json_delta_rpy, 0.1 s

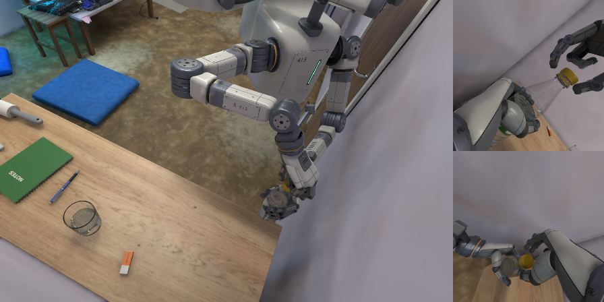R 451 -215 238, -2 -3 -100, 89 45 -3, 42, tips 15 18 124, 24 75 125, 6 75 125, -10 40 66, -21 39 60. L 456 -251 131, -1 -100 2, -100 1 -3, 26, tips 15 -12 123, 21 -58 125, 3 -48 126, -12 -56 121, -27 -68 109. Camera 649 -569 792, -50 32 -80, 34 93 15

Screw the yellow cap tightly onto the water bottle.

{"right": {"rotation": {"roll": 0.4, "pitch": 0.2, "yaw": 9.7}}, "left": {"grip": 0.12}}
